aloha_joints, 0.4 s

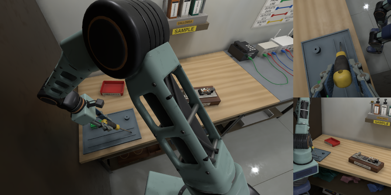R joints -53 41 21 98 -33 65 154, 266 391 151, 18 -33 -93, -88 -47 0, 32. Torso joints 404. Base. Head 12 51. Camera -6 151 735, 62 13 -78, 21 -98 0
[-0.932, 0.707, 0.369, 1.702, -0.576, 1.129, 2.679, 0.23, 0.404, 0.000, 0.000, 0.000, 0.210, 0.891]

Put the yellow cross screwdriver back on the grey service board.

[-0.887, 0.770, 0.414, 1.723, -0.565, 0.931, 2.692, 0.00, 0.405, 0.000, 0.000, 0.000, 0.208, 0.890]
